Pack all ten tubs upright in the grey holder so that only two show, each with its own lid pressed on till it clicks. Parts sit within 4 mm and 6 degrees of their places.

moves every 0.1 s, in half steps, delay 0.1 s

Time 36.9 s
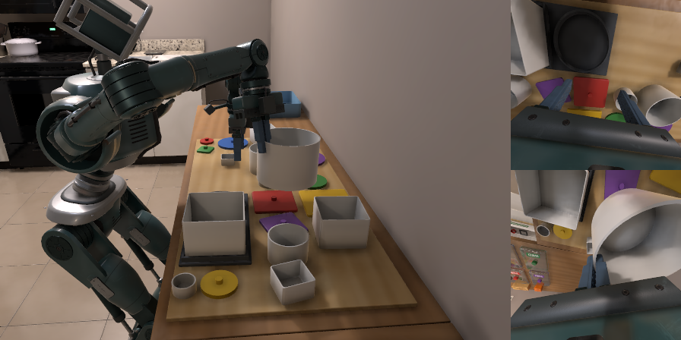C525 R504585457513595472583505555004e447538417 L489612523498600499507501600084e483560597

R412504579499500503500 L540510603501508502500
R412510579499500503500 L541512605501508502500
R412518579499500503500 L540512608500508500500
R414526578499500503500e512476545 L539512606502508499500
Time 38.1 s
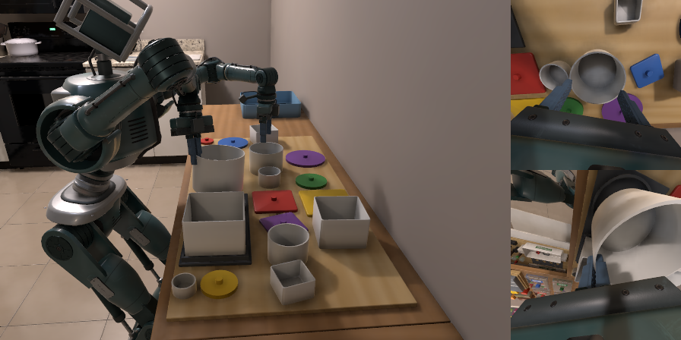C525 R460612495509594468583511555003e458534443 L511621580498600498522502597084e459571635

R498526501
hold
hold
hold
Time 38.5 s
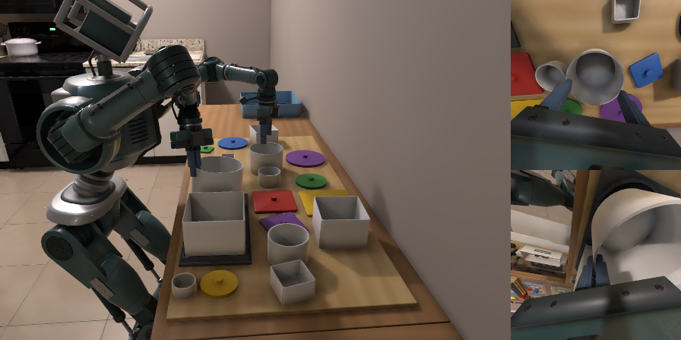C525 R459619496509594468583511555003e460537445 L511622581499600499523501597084e459570635

R501510502501500497500 L501526497
R501520502 L501550497
R501522502499500498500 L499558498
R503516501 L500544500
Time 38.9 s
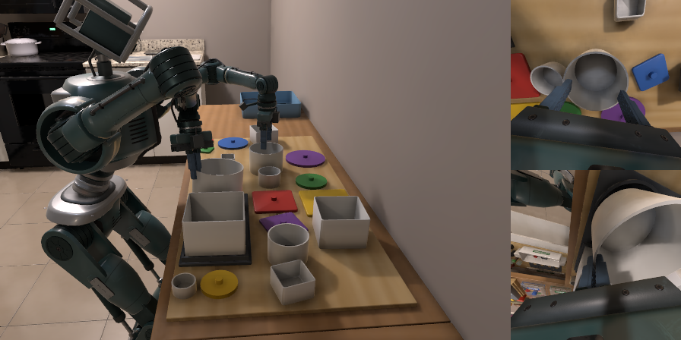C525 R459622496510594468583510555003e461537446 L511629581499600499523501597084e459572635

R505508504 L500528500
R506504508501500497500 L500516500500500500517
R504508503505500493500 L500508500
R495514496509500491500 L500504500
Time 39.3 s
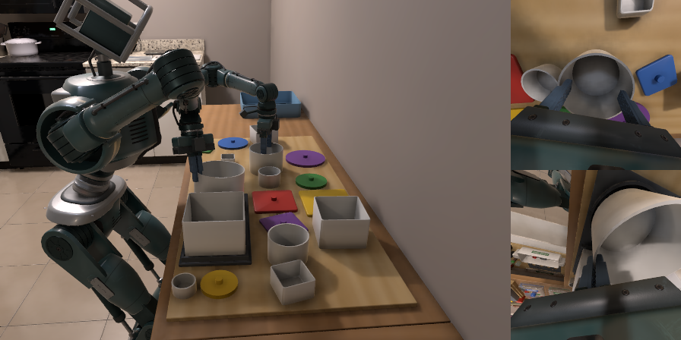C525 R460624497511594468583509555003e462539448 L511634581499600499523501597084e460574635

R493518490511500490500
R492518493511500490500
R495518494
R495516496 L500500500
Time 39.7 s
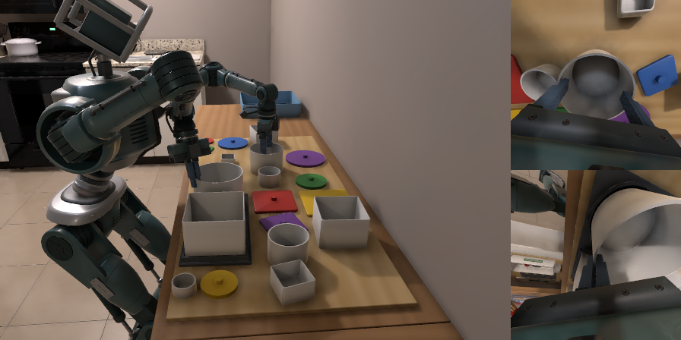C525 R459628495518595475583499555003e461539445 L511635581499600499523501597097e460575634

R499512498
R500506500
R500502500
hold
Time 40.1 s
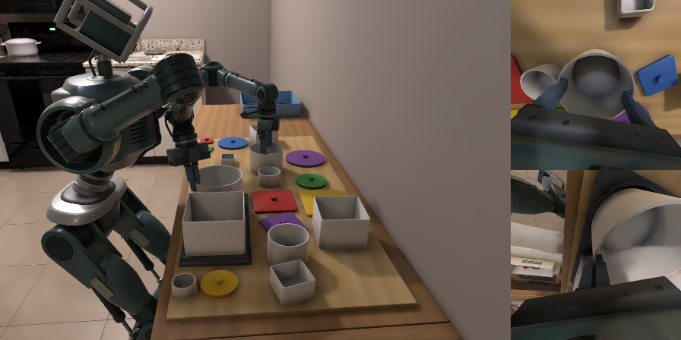C525 R459630495518595475583499555003e462540445 L511635581498600499523501597098e460575634

hold
R499502498500500500517 L500474500
L500444500
L501412497
R500494500 L499400494
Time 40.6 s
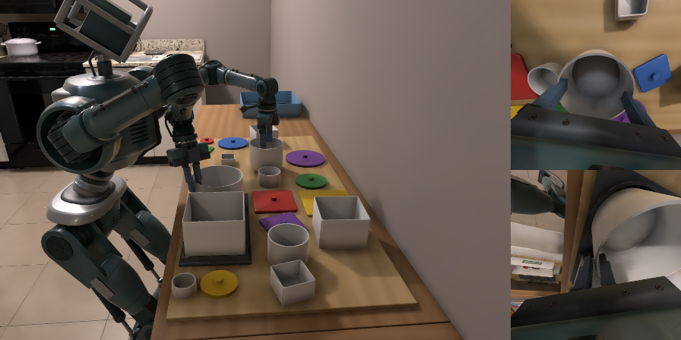C525 R459631495517595475583499555019e462540445 L511628581499600499523501597098e459573635

R500472500e488480495 L485406472e510462488
R502446499e477468482 L472422445
R510422493e466464464 L459448424
R524412481502500504540e460472444 L454464411
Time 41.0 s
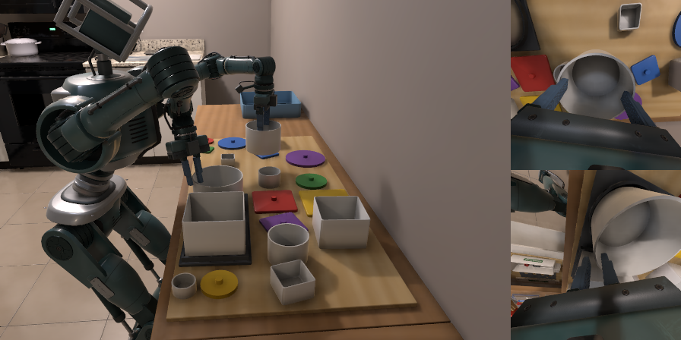C525 R459623495518595475583499555020e460537443 L507610573499600499523501597098e461566632

R547430465505500504500e463492424 L452472406
R567460447507500505500e470516416 L451474404
R580492437510500506500e478534422 L449478405
R583510435510500506500 L450476407
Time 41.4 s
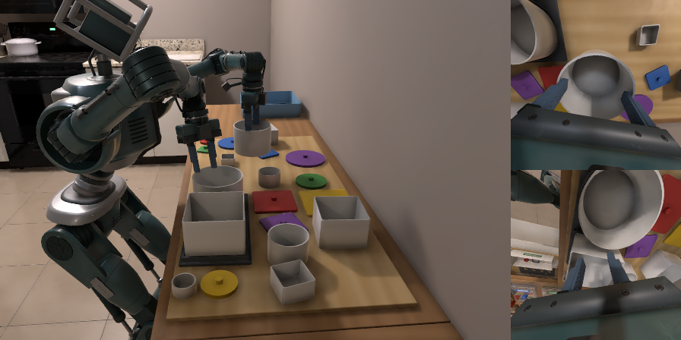C525 R469611487514597479583500555045e453535429 L497604554499600500523500597098e468561624

R582518436508500507500 L450476407
R583522437508502507500 L452476406
R583522437509502504500 L452476406e528462423
R580522437509500504500 L451476408
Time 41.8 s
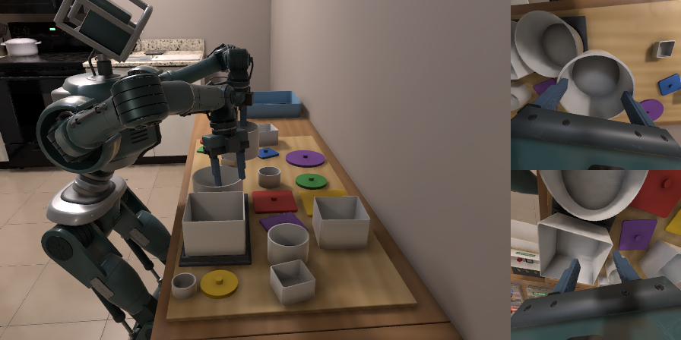C525 R487614473508599486584501555060e450544416 L487599534498600500523500597098e476555609

R582522436509500504500 L450474407
R583522437510500506500 L452480407
R583522437510500506500e509530495 L457496416
R581522438509500504500e513526503 L463516432
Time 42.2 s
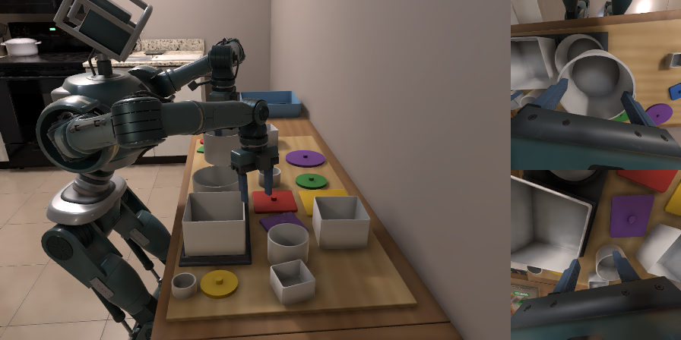C525 R504619460503600493584501555060e450552411 L477595515498600500523500597098e481548591

R575524446508500503500 L476530458
R564524454506500504500 L491532482
R545526470504500503500 L498522496
R526526485503500501500
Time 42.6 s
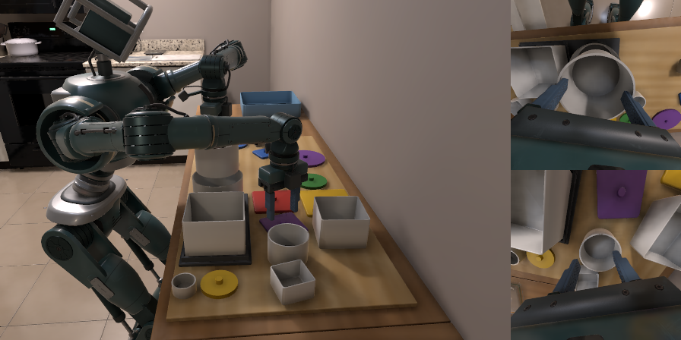C525 R518624449500600499584501555060e453558412 L472600507498600500523500597098e482548581

R511518495
L500498500
hold
hold
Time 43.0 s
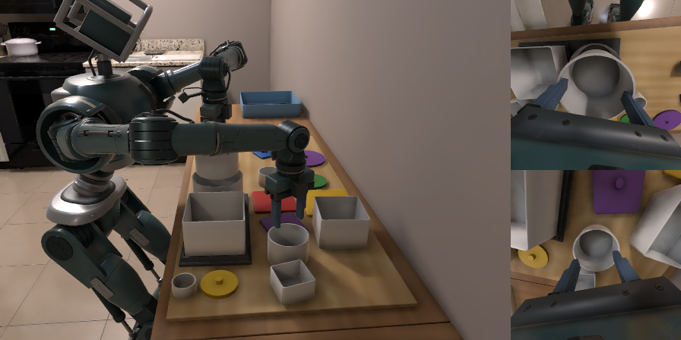C525 R520627447500600500584500555060e455561413 L472601507498600500523500597098e483549581

hold
R500524500 L500522500e502504499
R500548500 L500550500e505514497
R500556500 L500574500
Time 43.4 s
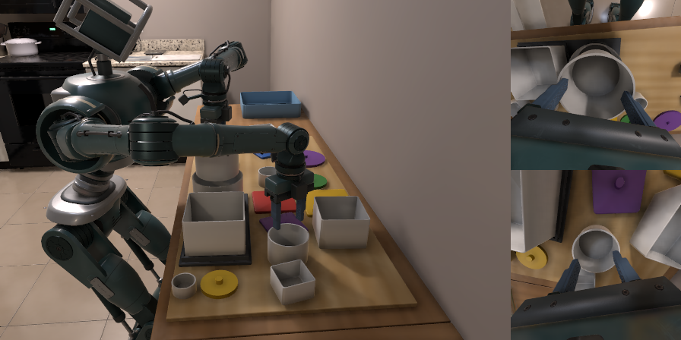C525 R520630448500600500584500555060e455562413 L472604507498600500523500597098e483549581

R500544500 L500584500
R500528500 L498586501
R500518500500500500516 L500580500
R500508500 L500562500
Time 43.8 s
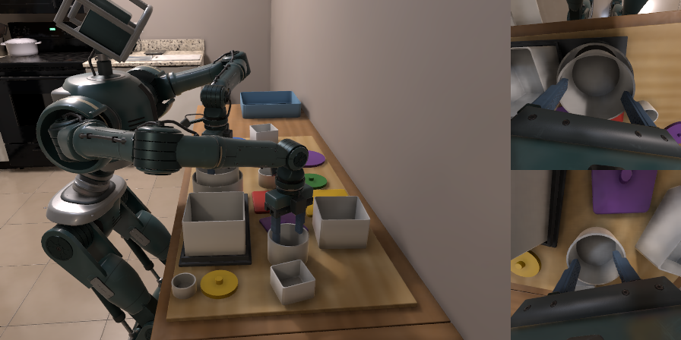C525 R521638448500600500584500555060e456566413 L472621507498600500523500597098e485557580

R500504500 L500544500
R500502500 L500526500
L498518501
L500512500
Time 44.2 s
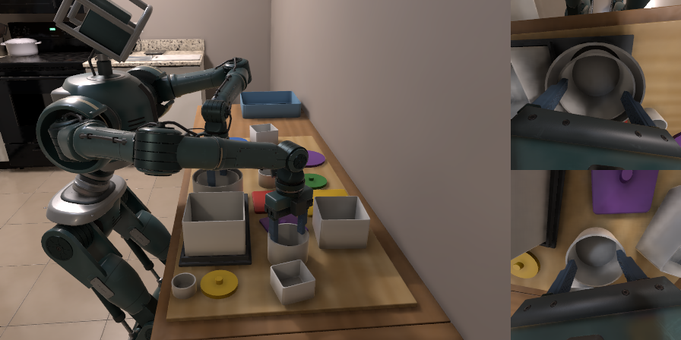C525 R521639448500600500584500555074e456567413 L473630507498600500523500597098e487563579

L500508500
hold
hold
L500500500500500500490
hold
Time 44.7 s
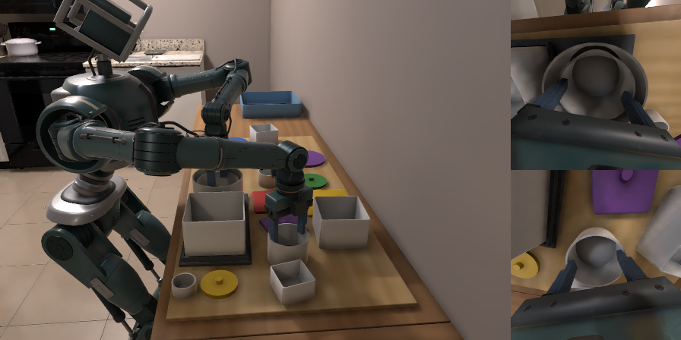C525 R520639448500600500584500555074e456567413 L472631507498600500523500597098e487564579

hold
hold
hold
hold
R500474500 L500470500
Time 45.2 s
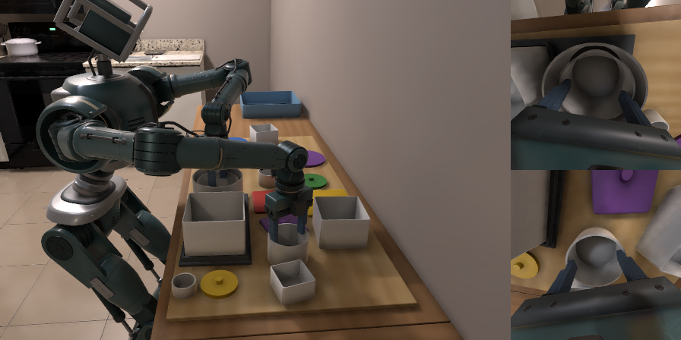C525 R520639448500600500584500555074e456567413 L472631507498600500523500597088e487564579

R498444501 L503438501e491462505
R493412508 L514418513
R486400516 L527420531500500500460
R479396529e486448503 L551452555500500500460
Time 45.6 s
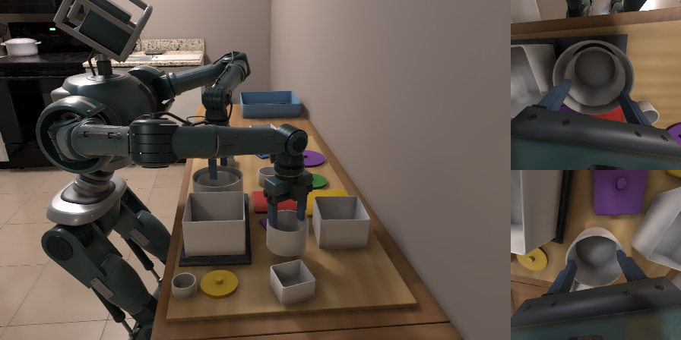C525 R519626449500600500584500555074e455562413 L474619509498600500523500597088e486558581

R469404541e485446506 L567490574500500500460
R458418553 L577512584500500500461
R448432565 L578518586
R440450576 L577520584
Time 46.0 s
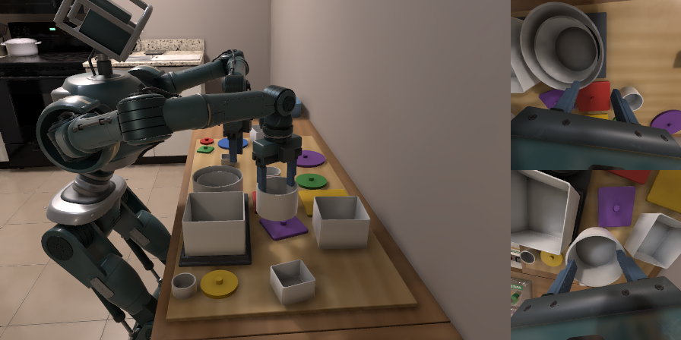C525 R512608458500600500584500555074e452552413 L488616524498600499523501597053e482558597

R438466581 L577518584
R433482584 L577520584
R431492585e503474523 L576524582502498499500e478516545
R430500588e507472530 L563540571e483518533
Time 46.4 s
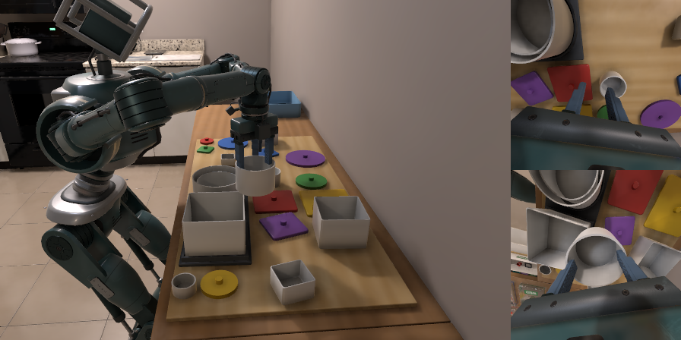C525 R498601475500600499584500555074e451546416 L504620541498600499523502597037e478563611

R432502587500500500500 L550552553
R430504588 L530554532
R433504584 L514542515
R437506579 L504524503
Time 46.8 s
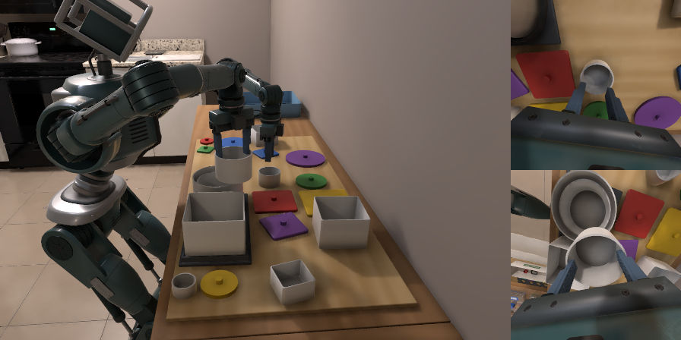C525 R484602492501600499584500555074e453540423 L513630551498600499522501598037e476568616

R444506571
R458512553
R472516533e507492526
R489512514 L500500500
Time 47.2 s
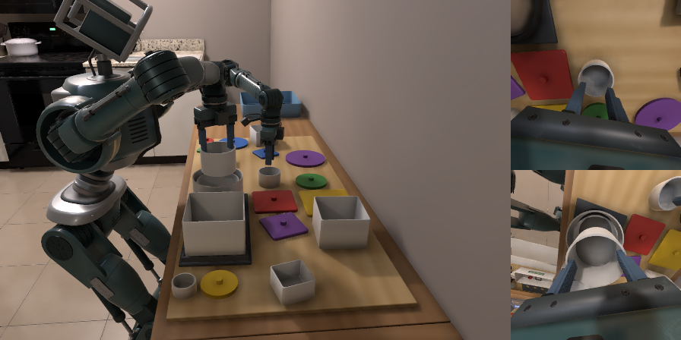C525 R473604506501600499584500555074e457537433 L513632551499600499522501598037e476570616

hold
hold
hold
R500522500 L500526500
R500548500 L500550500
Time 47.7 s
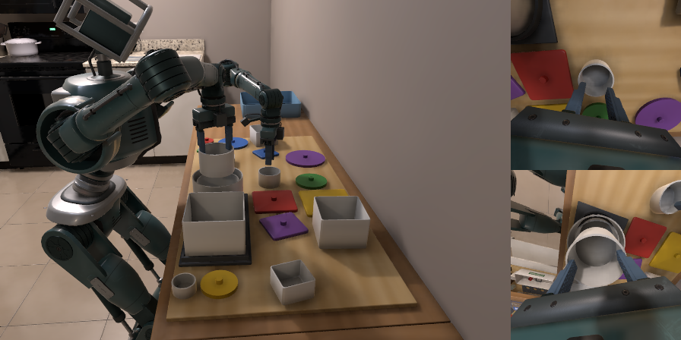C525 R473605507500600499584500555074e457537435 L513632551499600499522501598037e476570616

R500572500 L500556500
R502582499 L500544500
R500586500e522532511 L498530501
R500576500502500499500 L500516500500500500515e500500500
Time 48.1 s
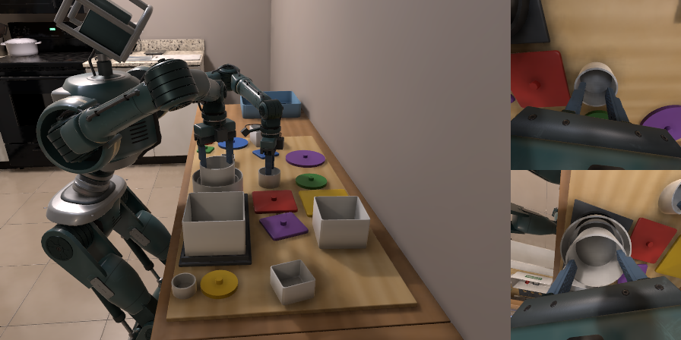C525 R473619506500600499584500555074e461543436 L513642551499600499522501598037e476574615

R500560500 L500508500
R500542500
R500528500
R500518500
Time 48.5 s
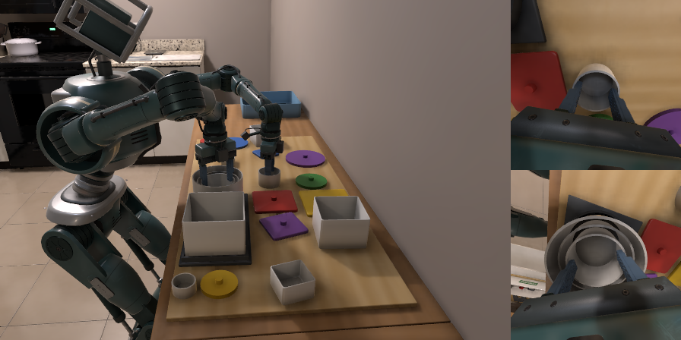C525 R473631506501600500584499555074e464548438 L513644551499600499522501598049e477574615

R500512500
R500508500
hold
hold
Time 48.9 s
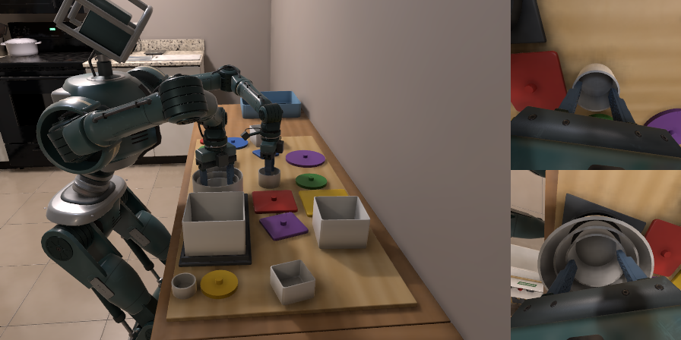C525 R473635506501600500584499555074e465550439 L513644551499600499522501598049e477574615

R500500500500500500490 L500502500
hold
hold
hold
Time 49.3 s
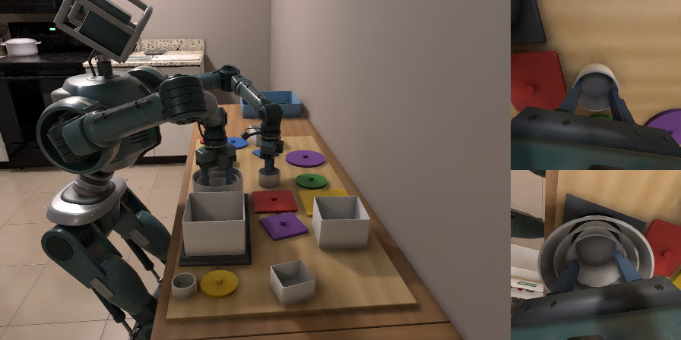C525 R473635506501600500584499555064e465550439 L513644551499600499522501598049e477574615

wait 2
R500470500
R502436499
R513410495499496498500
R528406488499490498524e475460481
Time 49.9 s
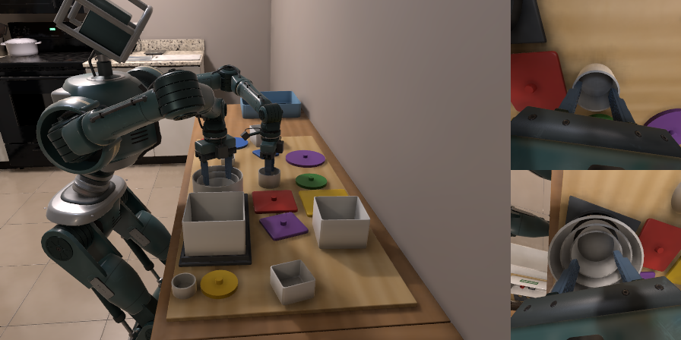C525 R473626506501600500583499555064e463547437 L513644551499600499522501598049e477574615

R561428473497480495500
R590462461494470492500 L500498500
R609490453493464490500 L499472498
R613502453495462489500 L498440496
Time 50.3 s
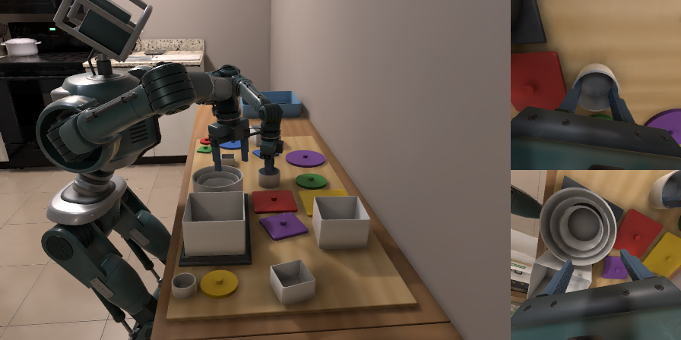C525 R487614500505600498573498568088e460543433 L513644551498600499522501598049e477574615

R610506452495464489500 L490410489
R610508452494464488500e509522500 L480398479
R613508453494464488500e512522505 L467398463
R613508453494462488500e515528508 L456410449
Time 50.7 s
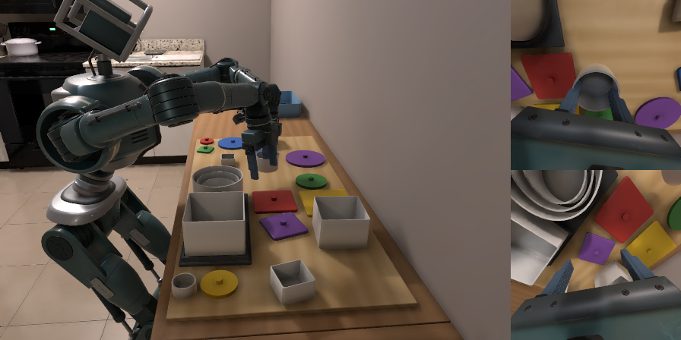C525 R508614492512599496555496583088e462548431 L511628549499600499522501598049e476568615

R613510453495462489500e517530511 L442428435
R611510454494464488500 L433450426
R614508455494462488500 L427466419e517466446
R612508456494462488500 L423478416e517468437
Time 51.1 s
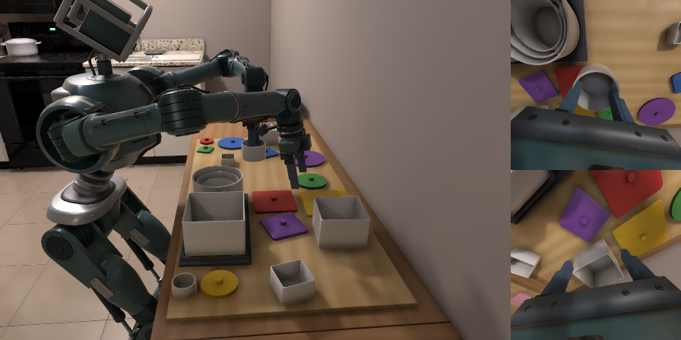C525 R534616481521598497528497596088e465554434 L498612535499600500522500598049e478560608

R604510458495466489500 L423486416e518474430
R592514464496470488500 L423490416e517478424
R569520476497478490500 L427492419e513478426
R540526486497486495500 L434496428
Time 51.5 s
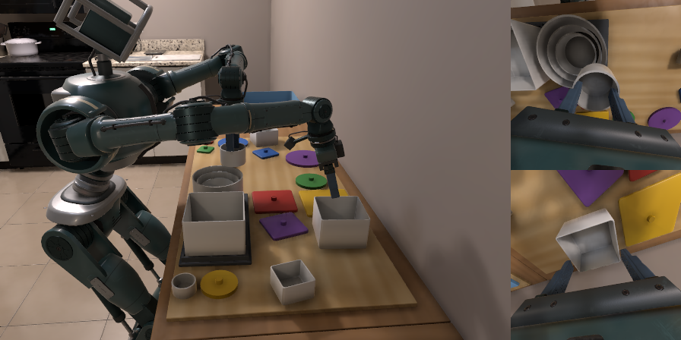C525 R554618473528596500504499600088e470563441 L482609517499600500522500598049e482554594

R520518494498494496500 L450504447
L468512465
R503502501 L485510483
hold
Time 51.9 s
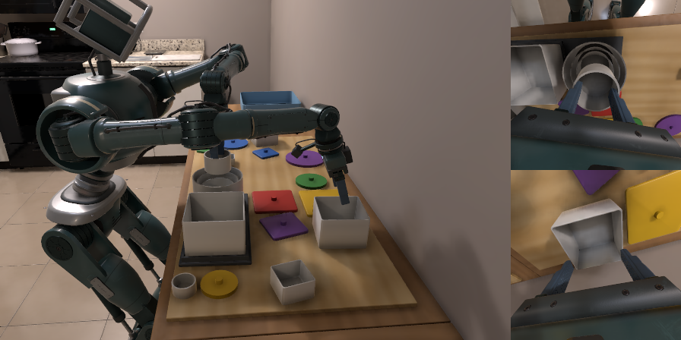C525 R557621472529596500500500600088e471567445 L472610507499600500522500598049e484551581

hold
hold
R500526500 L502534499
R499550498 L503570501
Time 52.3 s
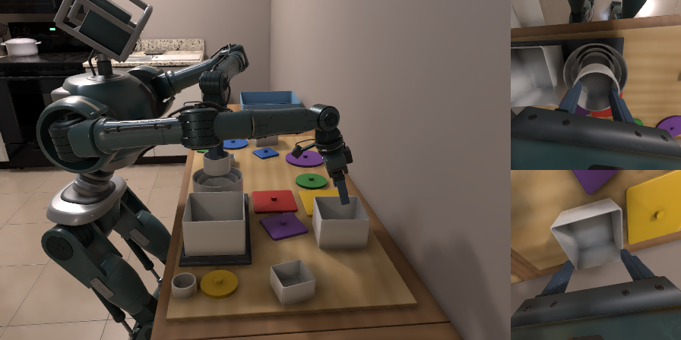C525 R558621472530596500500500600088e471567445 L472611507499600500522500598049e484552581

R499558498 L503598501
R500544500 L500604500e513546495
R500528500 L498588501
R500516500500500500516 L498562501
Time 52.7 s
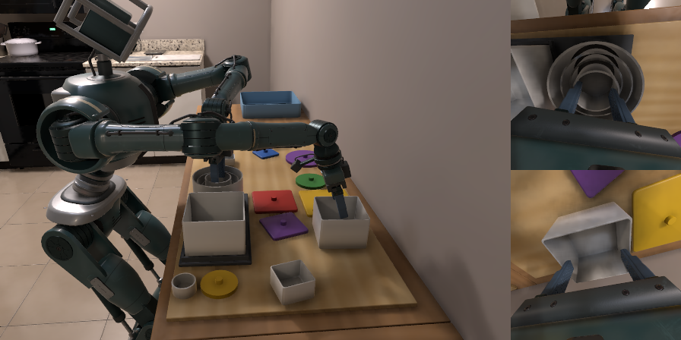C525 R558632472529596500500500600088e472571445 L473631507498600500522500598049e486560579

R500508500 L500538500
R500504500 L500524500
L500512500
L502506499
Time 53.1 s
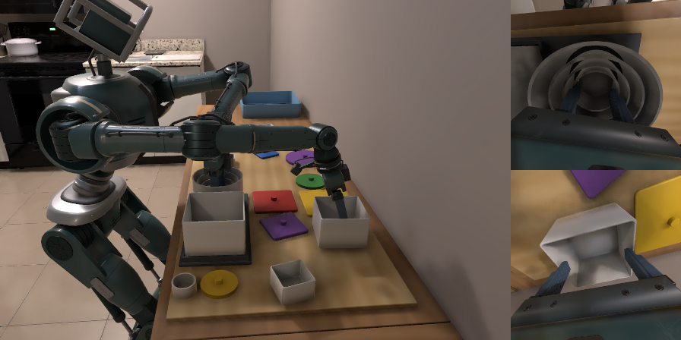C525 R558633471529596500500500600101e472573445 L473638507498600500522500598049e487565578

hold
L500502500
L500500500499500498490
hold
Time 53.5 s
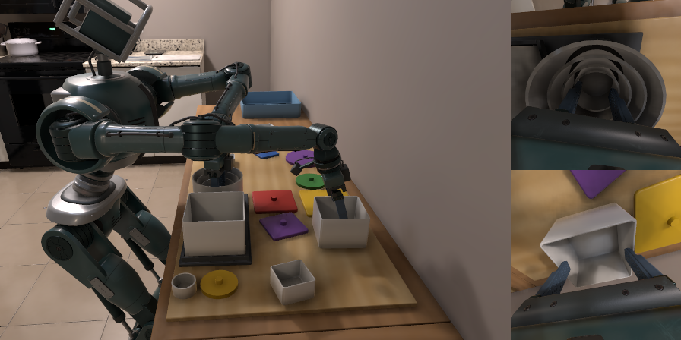C525 R558633471529596500500500600101e472573445 L473639507499600500522500598049e487566578

hold
hold
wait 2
R498474501 L500472500
R494444501 L501440502
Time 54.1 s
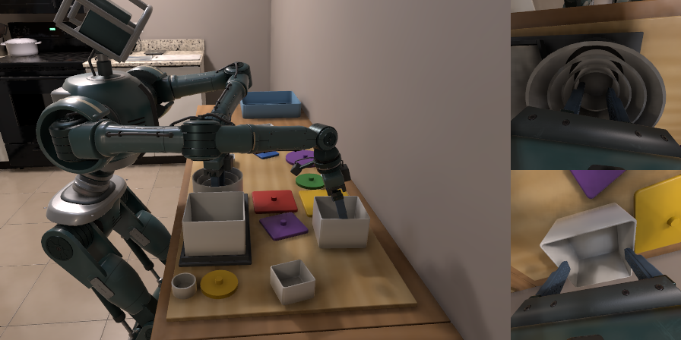C525 R558633471529596500500500600101e472573445 L473639507499600500522500598039e487566578

R483410498499500498500 L500410504
R467400497 L501404511e487448523
R447402493 L511426544501496502500e484460556
R428416492 L521460581501492502524e481484591
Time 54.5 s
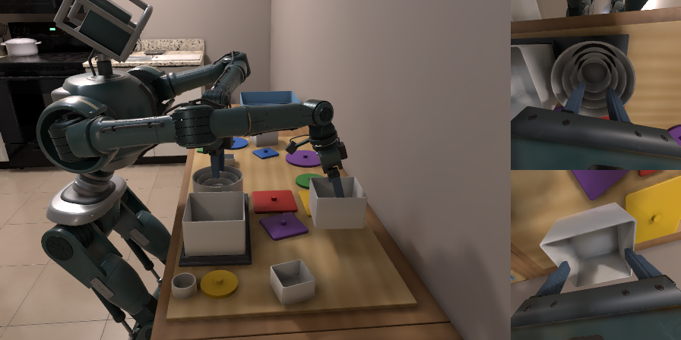C525 R553615471530595500500500600101e469564440 L473621509499600500522501598039e486558581

R412434491 L526488603500488500500e476504611
R403448491500498500500 L528500607500488500500e469512610
R394462487 L529506609501488502500e460516610
R392472486 L529506609501490502500e452518603
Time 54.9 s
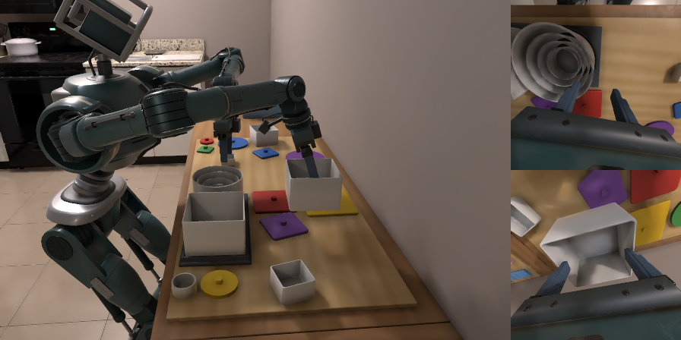C525 R534603469530595500499500600101e460552425 L479618530499600499514501599062e480557602

R388482488 L529506609502490499500e444518601
R388488488 L529506609502488499500
R385492487501498502500e435486443 L530506611502488499500
R388492488 L529504609500488500500
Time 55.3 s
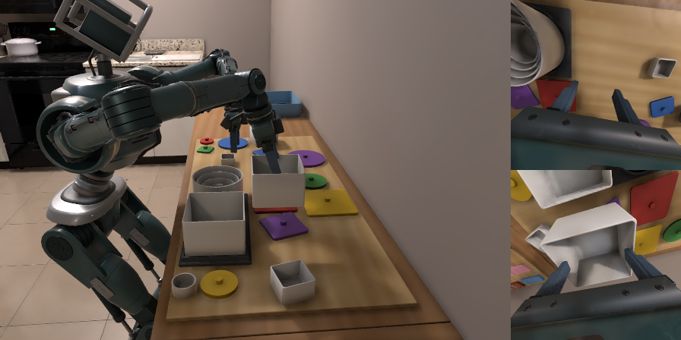C525 R511599466530595500499500600101e447548411 L484619552499600499506501600063e468561623

R388492488 L529504609502488499500
R388494488 L530506611503488501500
R395496489 L529506609503490501500
R407500489e446506469 L528504607500490500500
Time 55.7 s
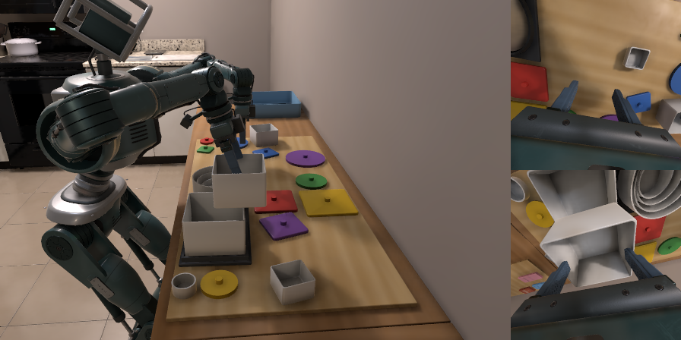C525 R488598463530595501498500600101e434547400 L490620575499600499498501600063e453567638

R431506493e457504477 L529504609502488499500
R455512496 L532504610502488499500
R481510498501498502500 L531506608502490499500
R495504498 L531506608500490500500
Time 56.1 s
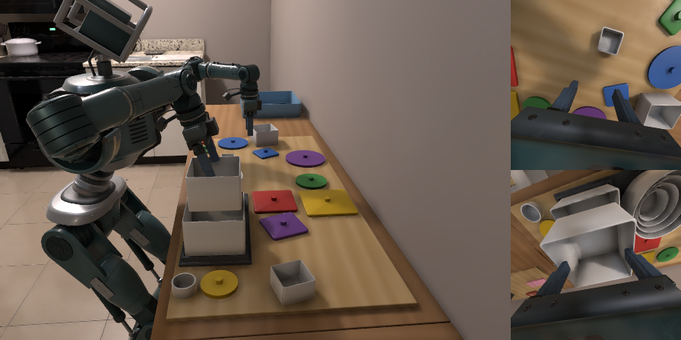C525 R475600462530595501498500600101e425548395 L496621598499600498490502599063e440572646

L529504609500488500500
L528504607502488499500
L529504609502488499500
L530504606502488499500
